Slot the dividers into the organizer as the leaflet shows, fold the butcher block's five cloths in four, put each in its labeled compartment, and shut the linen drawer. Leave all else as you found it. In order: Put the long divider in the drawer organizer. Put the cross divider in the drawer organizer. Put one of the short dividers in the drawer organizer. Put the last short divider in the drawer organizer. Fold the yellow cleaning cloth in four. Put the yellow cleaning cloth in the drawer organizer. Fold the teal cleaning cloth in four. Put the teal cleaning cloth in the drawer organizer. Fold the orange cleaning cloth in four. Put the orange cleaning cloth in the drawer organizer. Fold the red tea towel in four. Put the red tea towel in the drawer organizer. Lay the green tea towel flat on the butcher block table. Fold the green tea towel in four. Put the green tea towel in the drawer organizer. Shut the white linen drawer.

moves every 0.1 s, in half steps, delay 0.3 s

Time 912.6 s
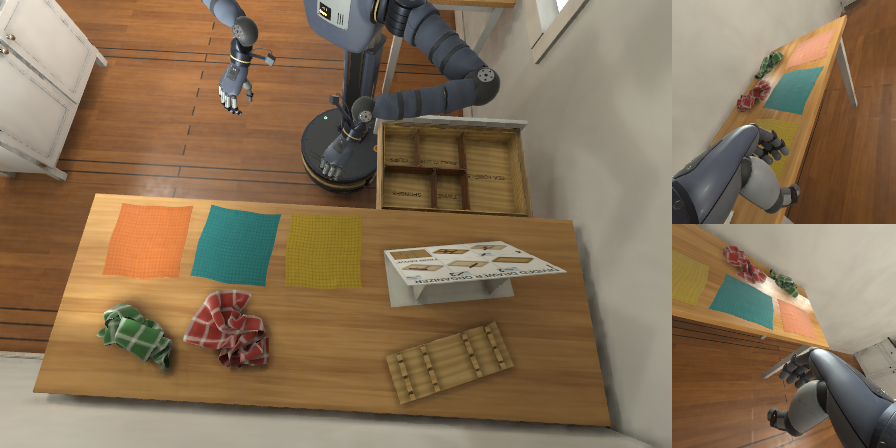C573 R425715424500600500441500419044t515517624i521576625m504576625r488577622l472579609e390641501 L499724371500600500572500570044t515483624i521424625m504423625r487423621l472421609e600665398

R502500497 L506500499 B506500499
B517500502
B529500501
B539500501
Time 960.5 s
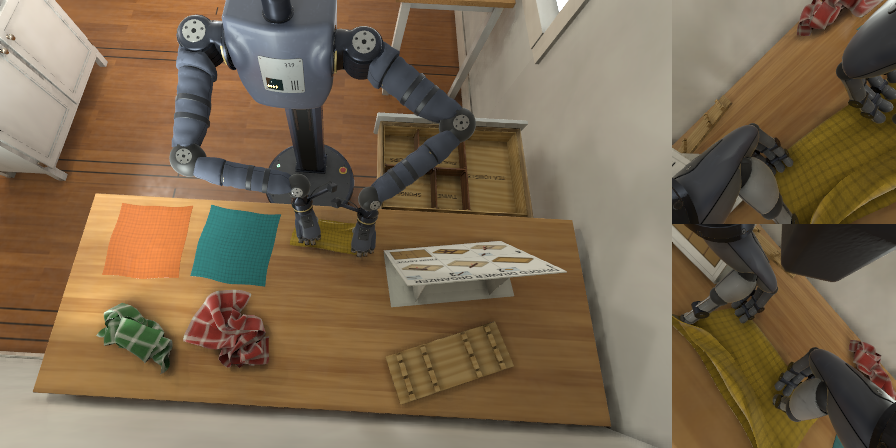C573 R485758322498600505526505404003t515537625i521556626m504556625r487556621l472559609e401691357 L522759313501600505514495599065t506524617i521444625m504444625r488443622l472441609e587680378

hold
Rt500496500
Rt500494500
Rt498489502
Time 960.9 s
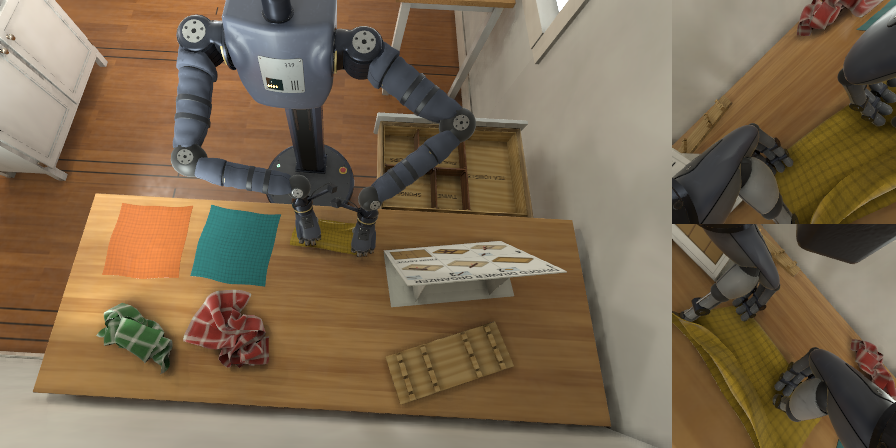C573 R485759322499600505526505404003t515537625i521556626m504555625r487556621l472559609e401692357 L522759313501600505514495599065t506525617i521444625m504444625r488443622l472441609e587680378

Rt497486502
Rt497486502
Rt497486501
Rt498486500
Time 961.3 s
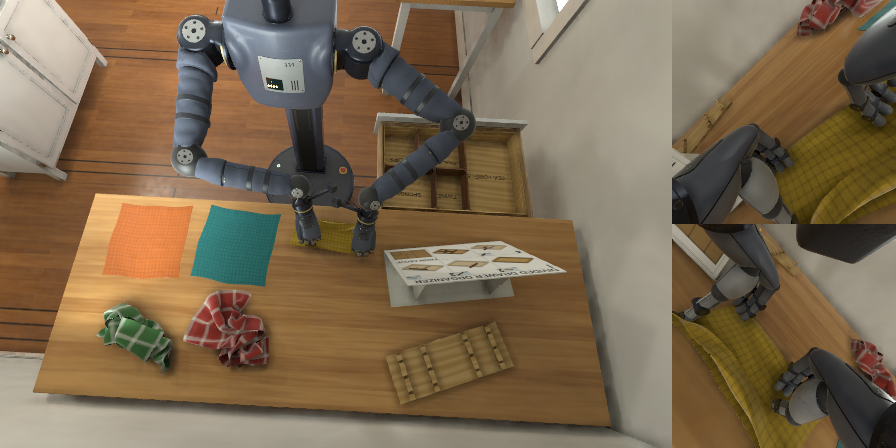C573 R485759322499600505526505404011t514529626i521556626m504555625r487556621l472559609e401692357 L522759313501600505514495599065t506525617i521444625m504444625r488443622l472441609e587680378

Rt498486499
Rt498486499
Rt498486498
Rt498486497
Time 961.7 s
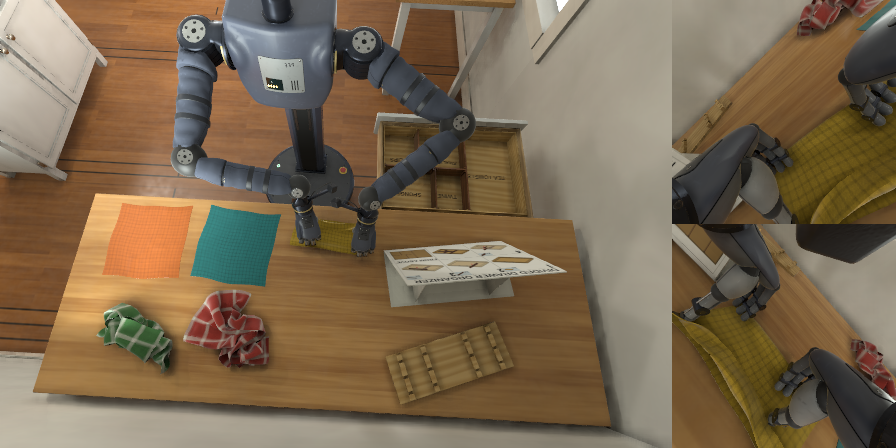C573 R485759322498600505526505404028t511512627i521556626m504555625r487556621l472559609e401692357 L522759313501600505514495599065t506525617i521444625m504444625r488443622l472441609e587680378

Rt498487497
Rt498487496
Rt498488495
Rt498489495
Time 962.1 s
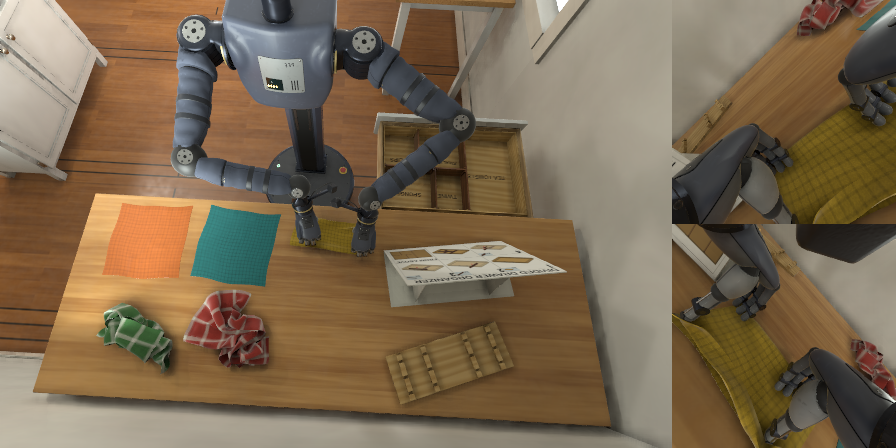C573 R485759322499600505526505404045t509495625i521556626m504555625r487556621l472559609e401692357 L522759313501600505514495599065t506525617i521444625m504444625r488443622l472441609e587680378

Rt499490495
hold
hold
Rt500500501
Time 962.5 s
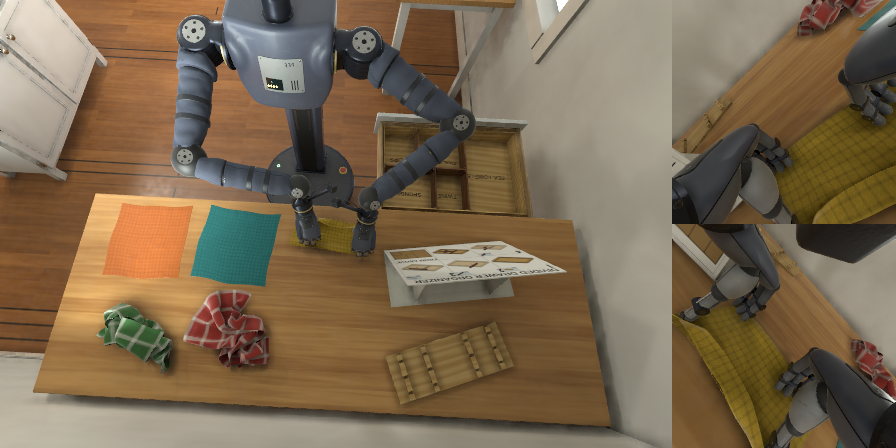C573 R485759322499600505526505404061t506479618i521556626m504555625r487556621l472559609e401692357 L522759313501600505514495599065t506525617i521444625m504444625r488443622l472441609e587680378

Rt500502501
Rt500501501
R499500502498502499500t499496498 L499500502497500501500
R499500502497502498500 L499500502494500501500
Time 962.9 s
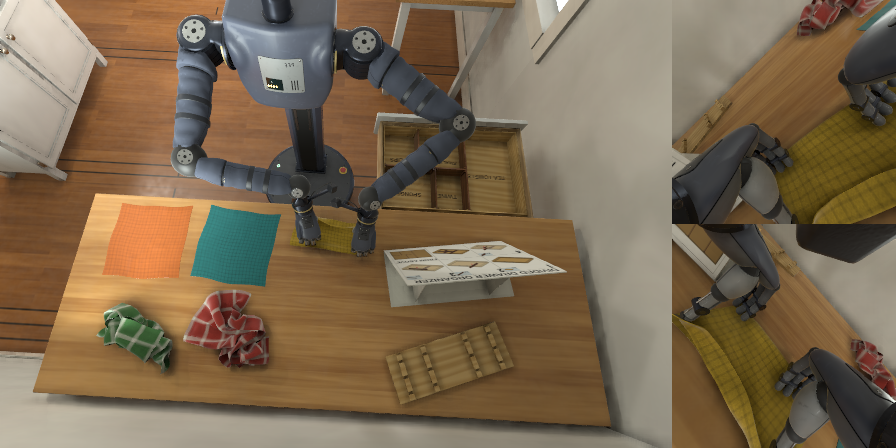C573 R485759322499600505526505404062t507479618i521556626m504555625r487556621l472559609e401692357 L522759313501600505514495599065t506525617i521444625m504444625r488443622l472441609e587680378

R501498503494502498500t500496498 L501498503494500501500
R501496503494502498500 L499496504494500501500
R499496504494502498500 L498496503493500500500
R498498503491502499500 L498498503492498502500
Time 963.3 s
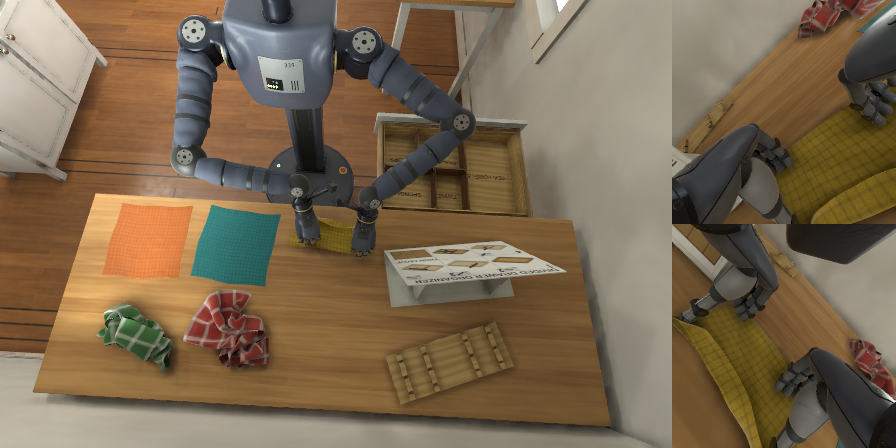C573 R485759323499600503525503403064t506477617i521556626m504555625r487556621l472559609e401692357 L522759313500600503514497599065t506525617i521444625m504444625r488443622l472441609e588680378

R498498503491502499500 L501498503492500502500
R499496502494502498500 L499496504492500502500
R501496503494502498500 L498496503493500500500
R499498504492502497500 L499496502493500500500
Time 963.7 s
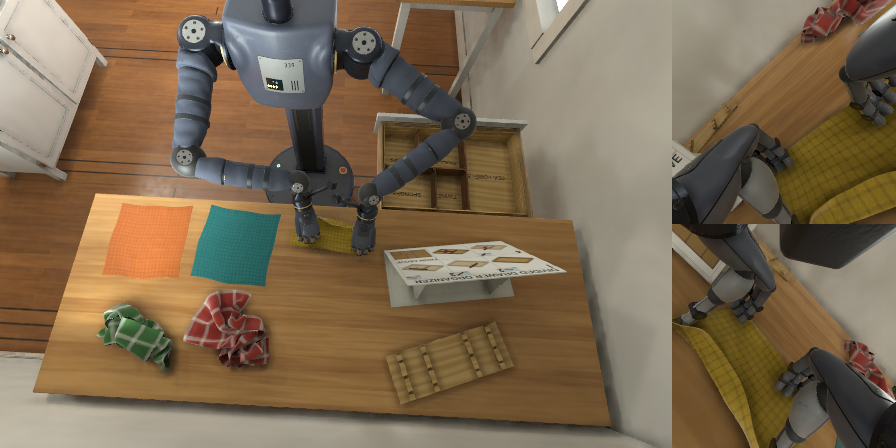C573 R485759323501600496523496403065t506475617i521556626m504555625r487556621l472559609e400693358 L522759313499600497514503599066t506525617i521444625m504444625r488443622l472441609e589681381

R498498503491502499500 L499496502492500502500
R499496502493504500500e501498498 L499496504493500503500
R501496503494502498500 L499498504494500501500e504500505
R501496503492502497500 L499498504493500500500e504500505
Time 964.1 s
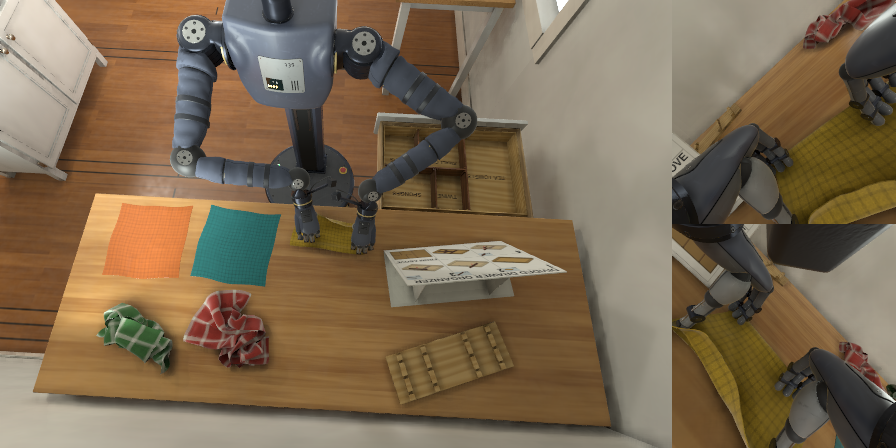C573 R485758324502600492522492403065t506475617i521556626m504555625r487556621l472559609e399694358 L522758313499600492514508599066t506525617i521444625m504444625r488443622l472441609e590682382

R498498503494502498500 L497498505493500500500e502500504
R499498504494502498500 L496498509494500501500
R502498508494502498500 L496500514
R507500512496502499500 L493502517
